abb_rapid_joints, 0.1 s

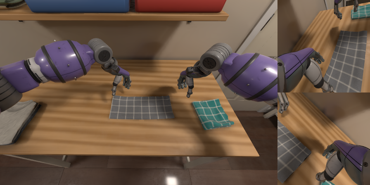R joints 78 51 -58 100 57 -78 32, 515 -225 884, -29 -6 -96, 94 17 -29, 60, tips 15 9 124, 21 84 125, 4 84 125, -12 85 122. L joints 95 35 -81 89 74 -69 15, 524 88 881, -30 15 -94, -73 61 32, 80, tips 15 1 124, 21 -94 125, 4 -94 126, -12 -94 122. Torso joints 441. Base. Head 0 52. Camera 158 0 1318, 62 0 -78, 0 -100 0
T_ROB_R: MoveAbsJ [77.8,50.9,-58.4,100.3,57.4,-78.0,32.1], vmax, fine, tool0;
T_ROB_R: g_MoveTo 59.8;
T_ROB_R: Set_thumb [15.1,9.4,124.0];
T_ROB_R: Set_index [20.9,84.2,125.4];
T_ROB_R: Set_middle [3.8,84.1,125.2];
T_ROB_R: Set_ring [-12.4,84.7,121.9];
T_ROB_L: MoveAbsJ [95.4,34.9,-80.9,88.8,73.6,-68.7,15.3], vmax, fine, tool0;
T_ROB_L: g_MoveTo 79.8;
T_ROB_L: Set_thumb [14.8,0.7,124.4];
T_ROB_L: Set_index [20.9,-93.8,125.2];
T_ROB_L: Set_middle [4.3,-94.3,125.5];
T_ROB_L: Set_ring [-12.2,-94.3,121.6];
Set_torso [440.5];
Set_base [0.0,0.0,0.0];
Set_head [0.1,51.5];

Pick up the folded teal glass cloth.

T_ROB_R: MoveAbsJ [74.9,56.1,-57.0,104.7,56.7,-74.1,32.9], vmax, fine, tool0;
T_ROB_R: g_MoveTo 59.7;
T_ROB_R: Set_thumb [15.2,9.4,124.0];
T_ROB_R: Set_index [20.8,84.0,125.3];
T_ROB_R: Set_middle [3.9,84.2,125.2];
T_ROB_R: Set_ring [-12.4,84.9,121.9];
T_ROB_L: MoveAbsJ [95.0,35.5,-81.4,90.8,75.7,-65.6,9.3], vmax, fine, tool0;
T_ROB_L: g_MoveTo 79.9;
T_ROB_L: Set_thumb [14.9,1.1,124.3];
T_ROB_L: Set_index [20.9,-94.0,125.1];
T_ROB_L: Set_middle [4.4,-94.5,125.5];
T_ROB_L: Set_ring [-12.2,-94.5,121.6];
Set_base [0.0,0.2,0.0];
